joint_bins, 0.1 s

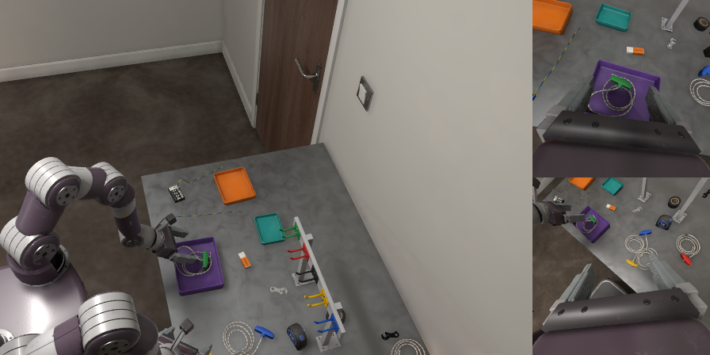R joints 0 1 50 127 133 41 2, 357 -81 322, 47 48 -74, 72 -70 0, 94. L joints 28 38 82 59 151 47 1, 452 310 121, 74 -1 -68, -1 -100 0, 92. Torso joints 904. Camera 269 -614 1616, 27 58 -77, 93 -35 7

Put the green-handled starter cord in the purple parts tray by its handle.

128 128 128 128 128 128 128 255 133 109 134 144 124 134 126 250 128
